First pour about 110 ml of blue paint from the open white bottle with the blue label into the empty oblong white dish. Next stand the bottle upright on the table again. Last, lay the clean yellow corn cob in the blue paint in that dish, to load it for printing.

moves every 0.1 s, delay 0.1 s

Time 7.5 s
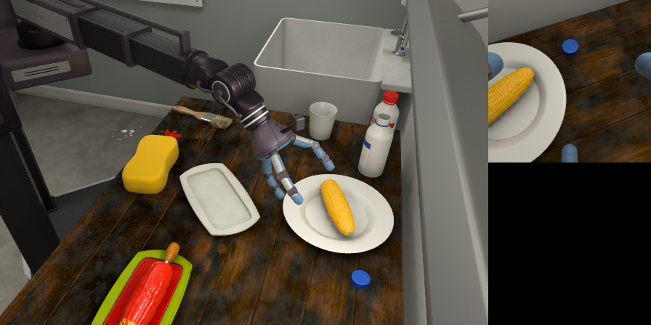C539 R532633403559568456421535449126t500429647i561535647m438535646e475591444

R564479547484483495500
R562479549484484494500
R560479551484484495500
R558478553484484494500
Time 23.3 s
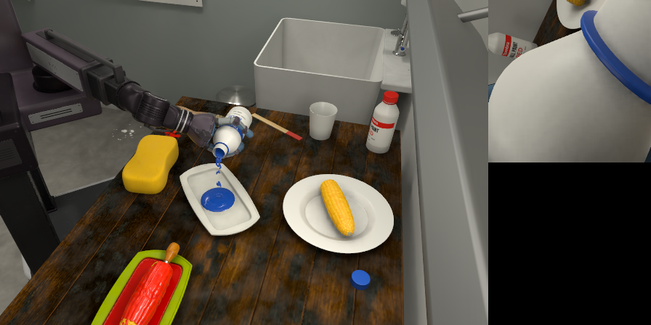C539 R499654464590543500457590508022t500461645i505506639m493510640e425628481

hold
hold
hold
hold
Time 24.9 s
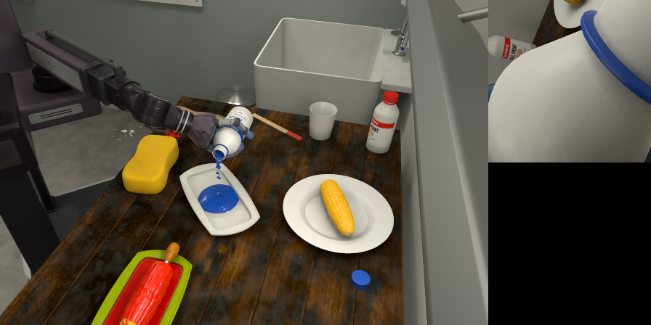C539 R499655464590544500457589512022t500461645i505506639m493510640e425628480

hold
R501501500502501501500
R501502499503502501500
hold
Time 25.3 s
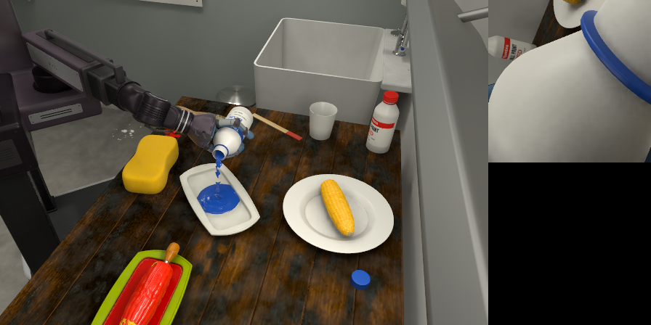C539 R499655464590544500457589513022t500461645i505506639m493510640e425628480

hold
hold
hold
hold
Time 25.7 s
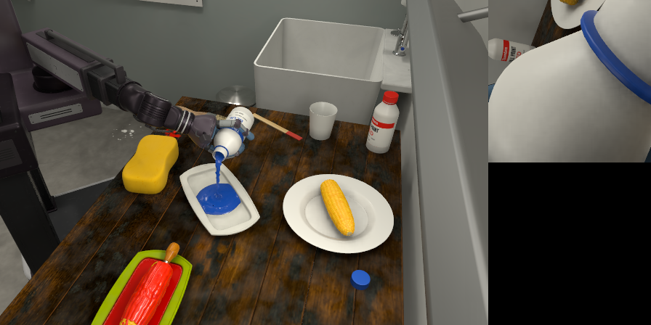C539 R499655463590544500456589515022t500461645i505506639m493509640e426628480

R500501501
hold
hold
hold
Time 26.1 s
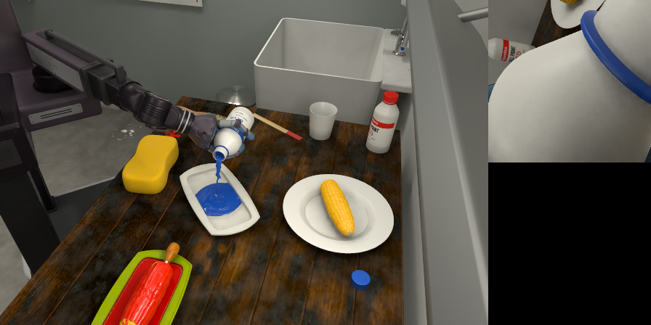C539 R499655463590544500456589515022t500461645i505506639m493509640e426628480

R500501500502500500500
R501502500503501501500
hold
hold
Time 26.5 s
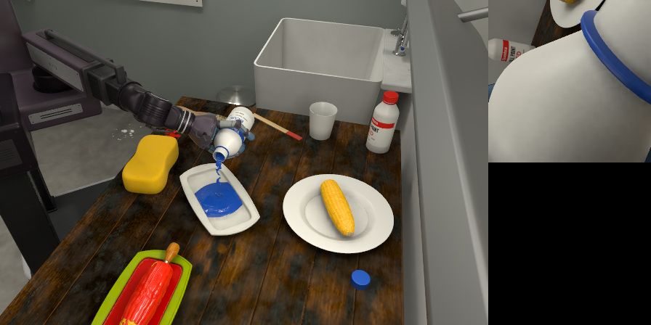C539 R500656463589545500456588518022t500461645i505506639m493509640e426628480

hold
R500500499502501500500
R500500499503501500500
hold
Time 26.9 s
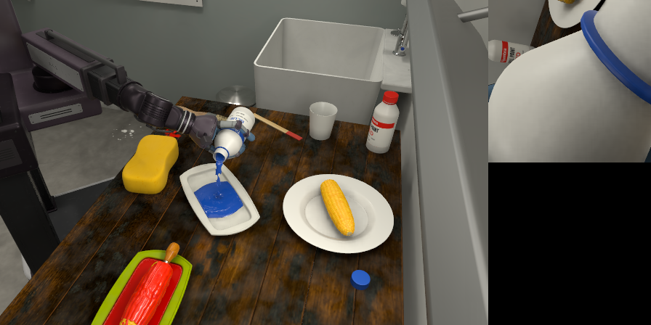C539 R500656463589545500456588519022t500461645i505506639m493509640e426628480

hold
hold
hold
hold
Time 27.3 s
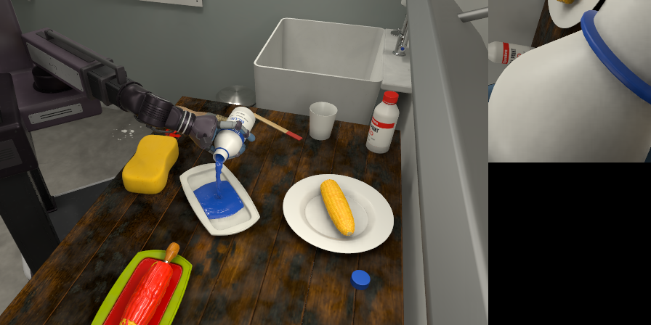C539 R500656463589545500456587521022t500461645i505506639m493509640e426628480

hold
hold
hold
R499499501497499499500
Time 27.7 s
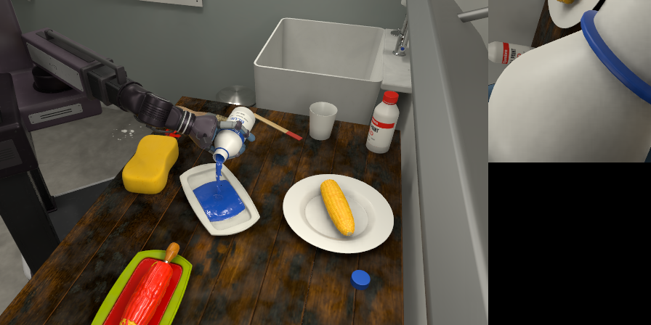C539 R500656463589545500456587521022t500461645i505506639m493509640e426628480

R498498501493497499500
R496495502487494497500
R494493502483492496500
R494490501481491494500
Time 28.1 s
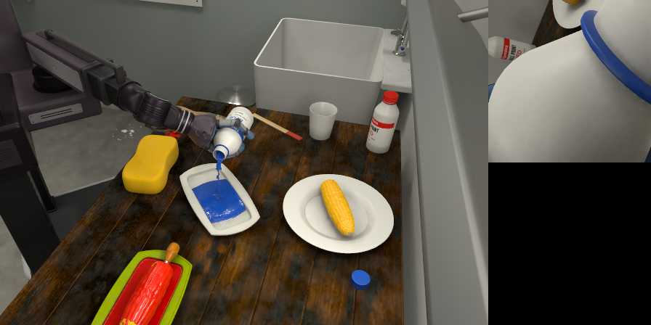C539 R499655463590543500457590510022t500461645i505506639m493509640e425628480

R494490500480491494500
R495489498480491494500
R496489497480492494500
R496489496480492494500
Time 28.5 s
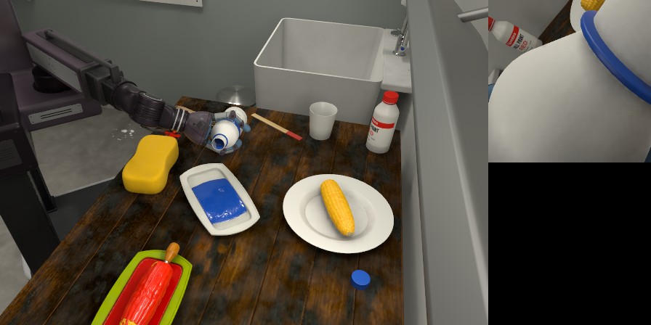C539 R497651463593537500463592484022t500461645i505506639m493509640e422628481

R497489496480493494500
R498490496479493494500
R500491496479493495500
R502494497479493497500
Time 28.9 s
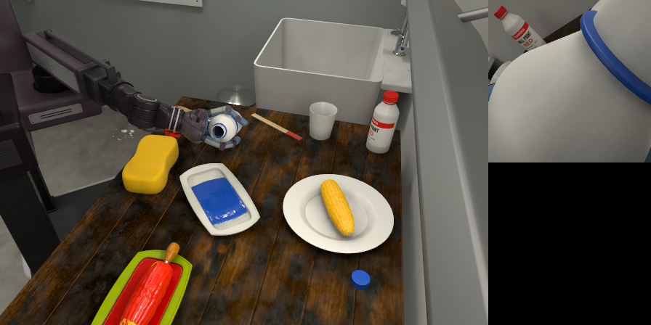C539 R496647462595531500472586458022t500461645i505506639m493510640e420628480

R503497498479494498500
R506499500479494499500
R509499500478494499500
R513500500478495500500
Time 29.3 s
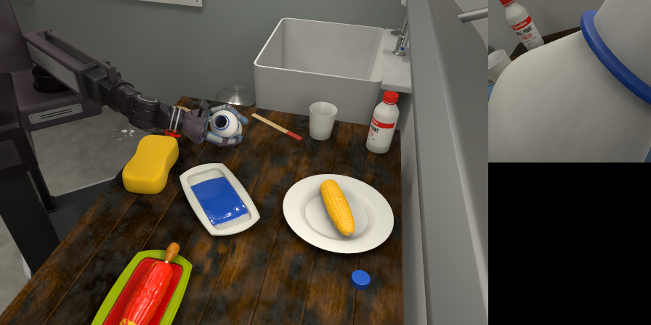C539 R498646461596529500478573435022t500461645i505506639m493509640e421628479

R517500500478495500500
R521500501479496500500
R526500501479496500500
R531500501479496500500
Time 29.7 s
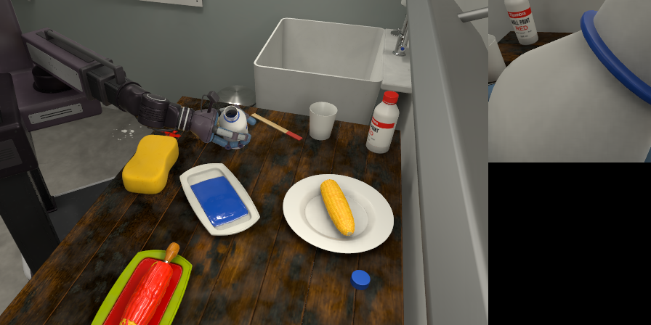C539 R504645461596528497482553417022t500461645i505506639m493509640e425628480

R537500501478497500500
R543500501479498501500
R549500501480499501500
R555499501481500502500
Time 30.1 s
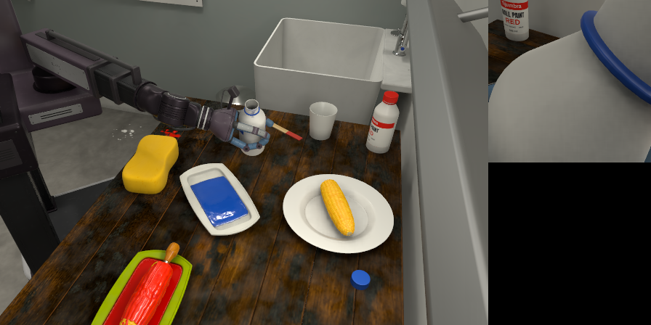C539 R517645461596528493485529406022t500461645i505506639m493509640e436628481

R559500501483501501500
R563500502485501501500
R565500502487502502500
R567500501489503502500
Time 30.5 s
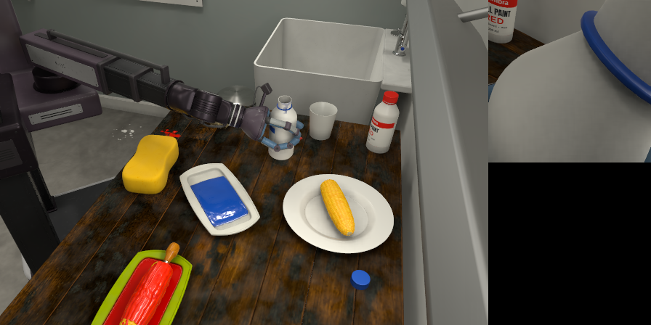C539 R538645462595527487484509402022t500461645i504506639m493509640e455628483

R567500501491504502500
R567500502494505501500
R567500502496505501500
R568500502498506500500
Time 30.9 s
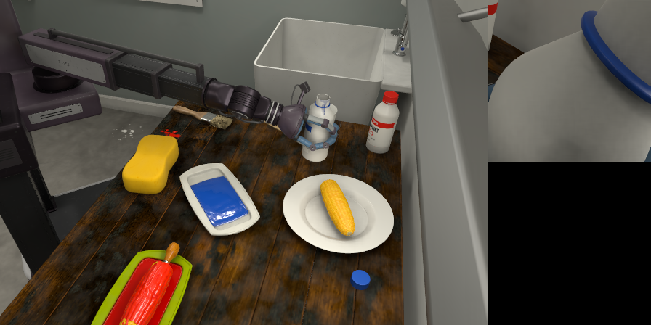C539 R561645461594528480479499402022t500461645i504506639m493509640e478628485

R567500501499506500500
R564500502499506500500
R559500502500506500500
R549500501500505500500
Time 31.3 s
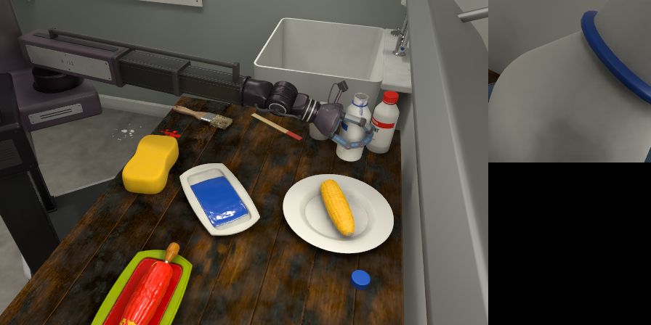C539 R584645462592528472472497404022t500461645i504506639m493509640e502628488

R540500501500504500500
R527500500
R518500501500502500500
hold
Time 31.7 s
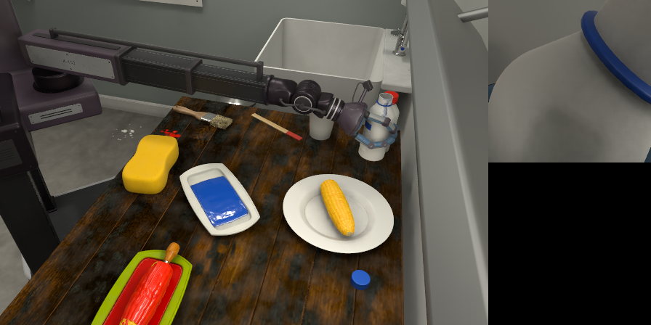C539 R598645461591528468468496405022t500461645i504506639m493509640e517628490

R503500501
hold
hold
hold
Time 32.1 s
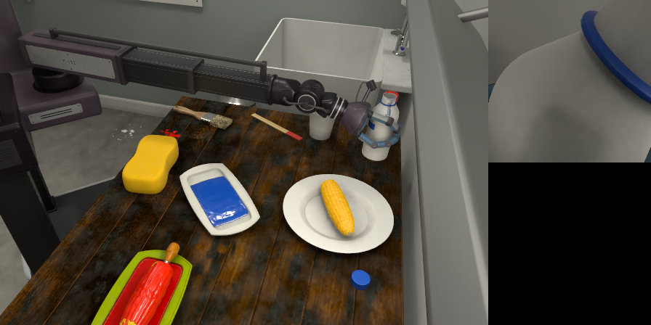C539 R599645462590527467467496406022t500461645i504506639m493509640e520628490

hold
hold
hold
R500503500e500504499
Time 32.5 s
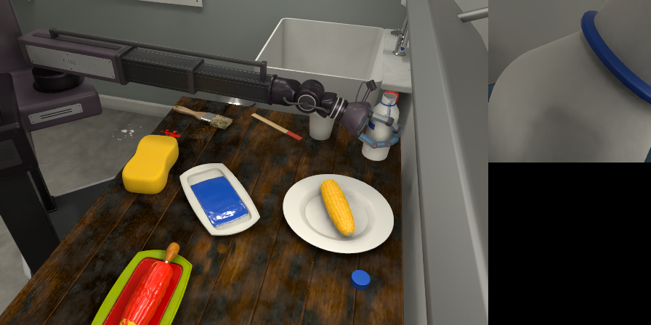C539 R599645462591527468467497406022t500461645i504506639m493509640e520628490

R500510500e500511499
R500519500e500519499
R500527500e500525499
R500532500e501528499
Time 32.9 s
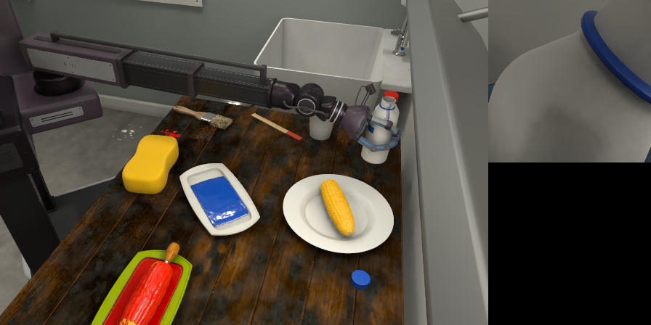C539 R599649462591527468467497406022t500461645i504506639m493509640e520631490

R500532500e501528499
R500528500e500528500
R499519500e499522500
hold
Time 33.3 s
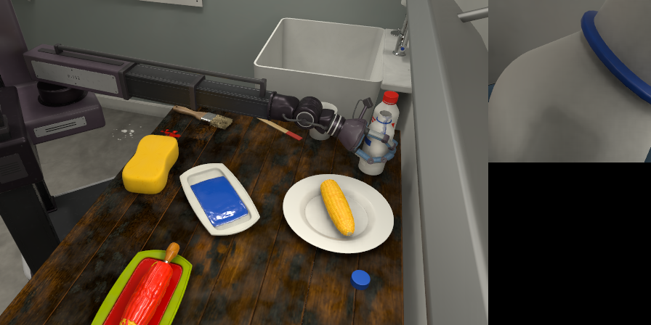C539 R599659462590528468467497406022t500461645i504506639m493509640e520641490

hold
hold
R500501501t500520495i492493495m510491494
R499501501t500508499i497497498m504496498
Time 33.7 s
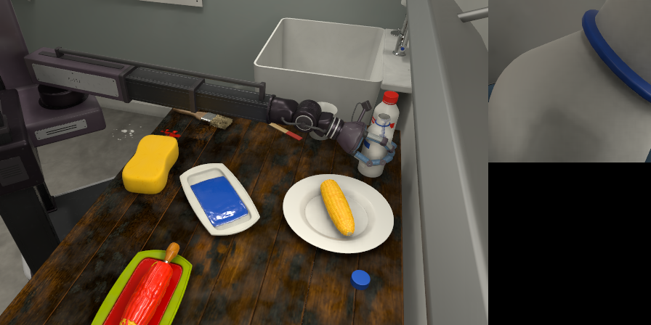C539 R599660461591527468467497406022t500461646i505506639m493509640e520643490

Rt500499500i501500500m499500500
R499501501t500499500m499500500
Rt500500499i500500499m498500500
Rt500500499i501500500m498500500
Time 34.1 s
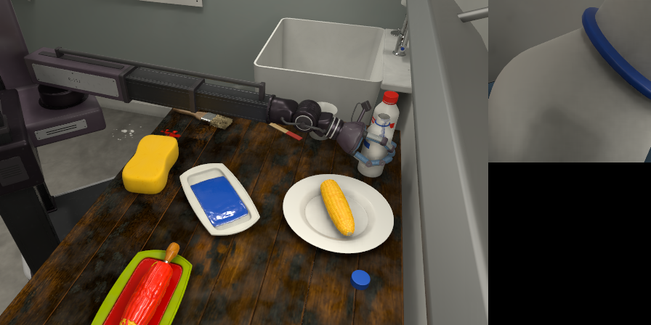C539 R599660461591527468467497406028t500457646i507507639m492511641e520643490

Rt500497500i505503501m493502501
R499500502t500490500i523511505m476510504
Rt500483501i538518506m465515505
R498500501t500480500i546523502m468514504
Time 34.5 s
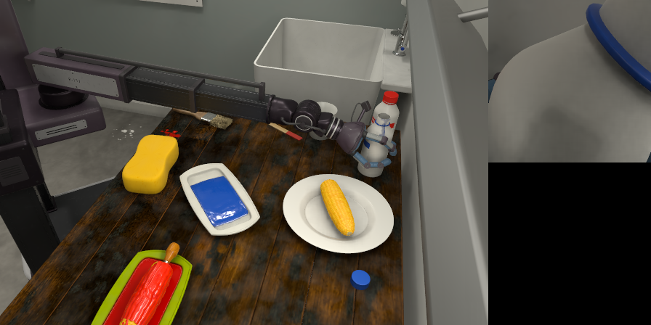C539 R599660462590528468467497406051t500450646i520514643m479516644e519643490

R498500501t500485500i530516501m476512501
R498500501t500484500i517509500m482510500
R497500501t500484500i509505501m484509500
R497500502t500490500
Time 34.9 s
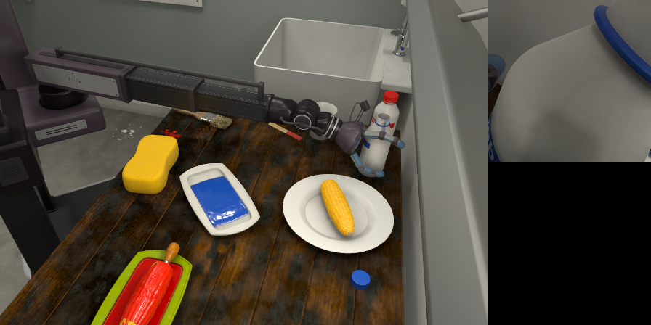C539 R598660462590528468467497406117t500428646i557533646m447531647e519643491

R495500502t500497500
R494500503t500503500m497501500
R493500503t500504500
R492500504t500504500
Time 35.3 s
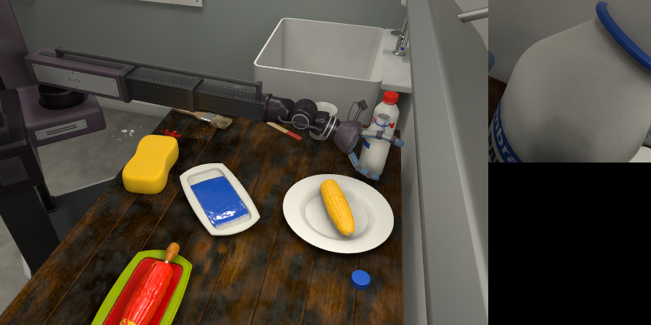C539 R596660463590528468467497406130t500423647i562535646m439535647e517643491

R492500504t500504500
R493500503t500504500
R496500502
hold
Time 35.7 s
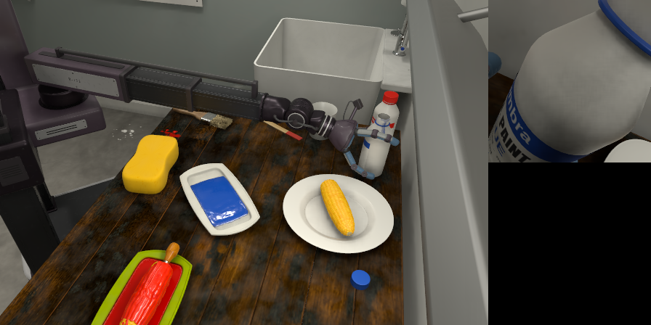C539 R594660464590528468467497406127t500428647i562535646m438536647e515643492

hold
hold
hold
hold
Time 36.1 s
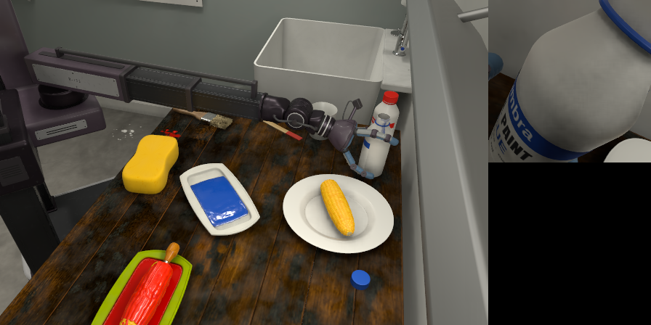C539 R593660464590528468467497406126t500429647i562535646m438536647e514643493

hold
R500499500
hold
hold
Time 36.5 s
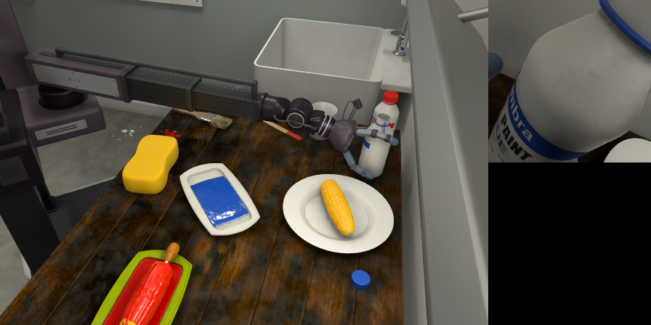C539 R593660464591528468467497406126t500429647i562535646m438536647e514643493

hold
hold
R500497500
R500493500e500493500
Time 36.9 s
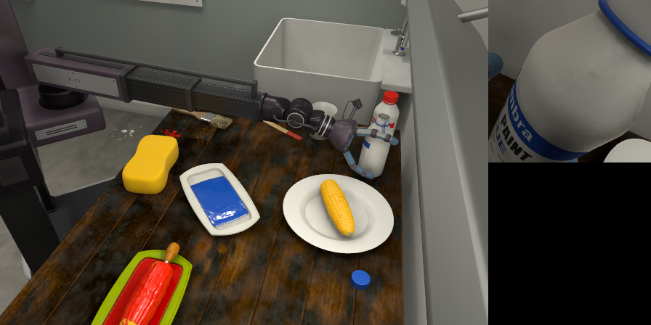C539 R593660464591527468467497406126t500429647i562535646m438536647e514643493

R500486500e500487500
R500480500e500481500
R500473500e499476500
R500468500e499473500
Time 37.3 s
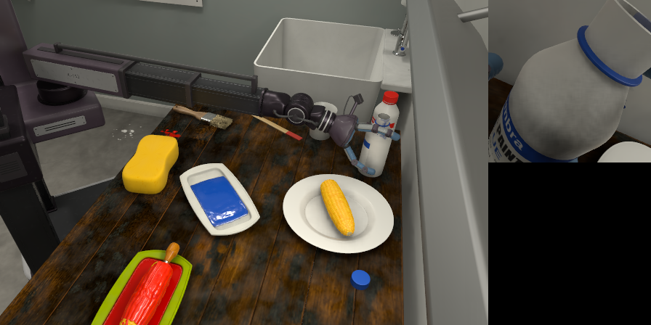C539 R593655464591527468467497406126t500429647i562535646m438536647e514640493

R500464500e499472500
R500465500e499472500
R500468500500500501500e499472500
R500468500e500472500
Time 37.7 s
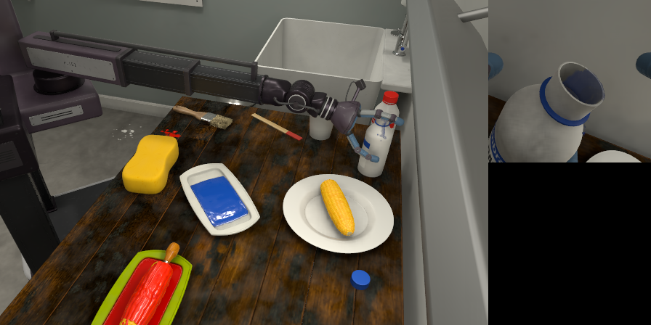C539 R593644464591526467467497406126t500429647i562535646m438536647e514630493

R500469500e500472500
R500469500e500472500
R500470500e500472500
R500470500e500472500
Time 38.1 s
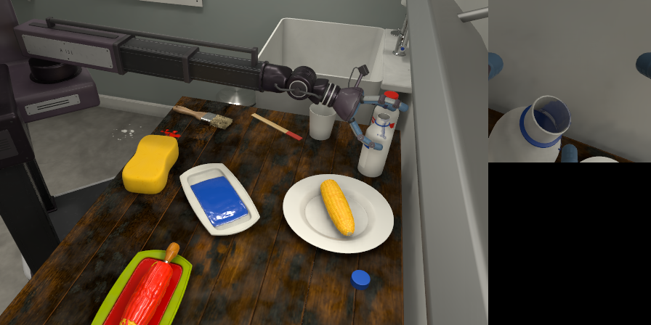C539 R593634464591526467467496406126t500429647i562535646m438536647e514620493

R500469500e500472500
R500469500e500472500
R500469500e500472500
R500470500e500472500
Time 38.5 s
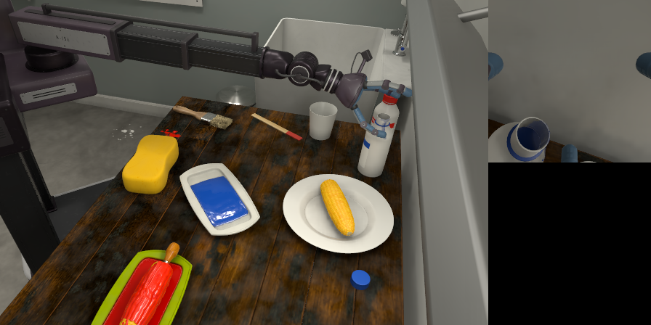C539 R593624464591526467467496406126t500429647i562535646m438536647e514610493

R500469500e500472500
R500469500e500472500
R500469500e500472500
R500472500e500472500
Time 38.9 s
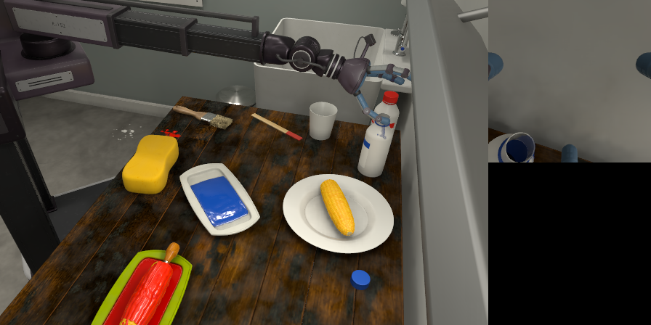C539 R593614464591526467467496406126t500429647i562535646m438536647e514600493

R500476500e501472499
R500482500e501479499
R500489500e500487500
hold
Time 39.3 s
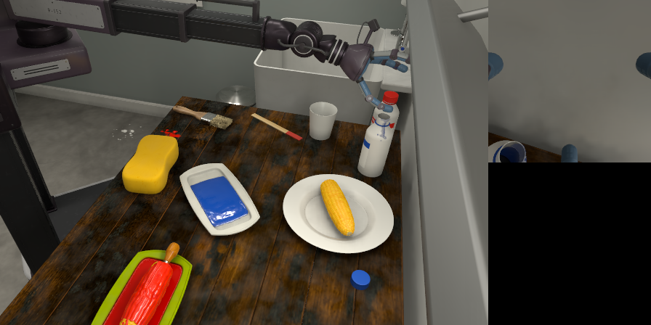C539 R593606464591527468467496406126t500429647i562535646m438536647e514590493

hold
hold
R502501494501501500500t500502500i497498500m502499500
R504503485502502501500t500504500i495497500m504498500
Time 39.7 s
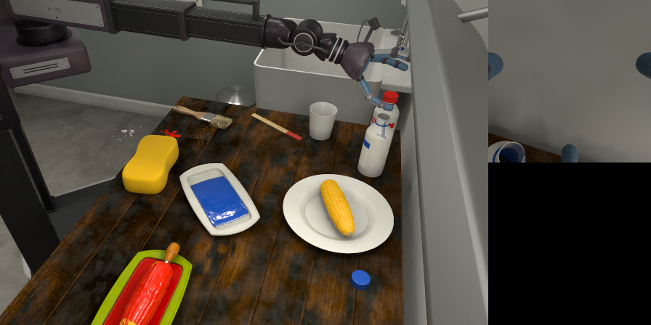C539 R593606464591527467467496406126t500429647i562535646m438536647e514589493

R507509468505504503500t500504500i495497500m504498500
R509517455508506506500t500503500i496498500m504498500
R507527446514509510500t500502500m504498500
R503536444519511513500t500502500
